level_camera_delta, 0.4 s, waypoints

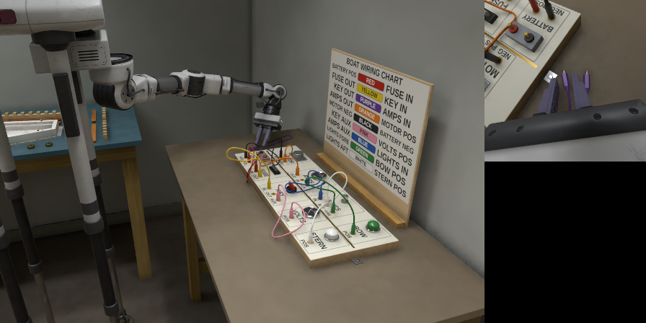R 68 665 1549, -32 74 -59, -88 0 48, 23. Base. Camera 700, 0 43 90, 100 1 0

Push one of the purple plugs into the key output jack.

R498521493500499500500 B500500500
